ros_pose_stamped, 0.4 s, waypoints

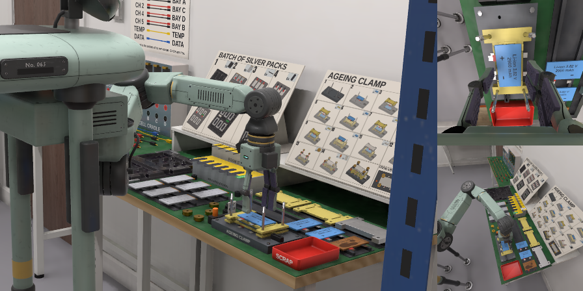R 603 -87 882, 0 0 -100, 100 -9 0, 55. Base. Camera -547 -1298 1424, 63 74 -23, 77 -64 4
pose: {position: {x: 0.6035, y: -0.0865, z: 0.8816}, orientation: {x: 0.738, y: 0.674, z: 0.001, w: 0.001}}
gripper: {position: 0.0553}
base: {forward: 0.0000, left: 0.0000, turn_left: 0.000}

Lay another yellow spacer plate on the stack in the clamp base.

pose: {position: {x: 0.6556, y: -0.0521, z: 0.9459}, orientation: {x: 0.936, y: 0.352, z: 0.001, w: 0.002}}
gripper: {position: 0.0624}
base: {forward: -0.0002, left: 0.0002, turn_left: 0.000}
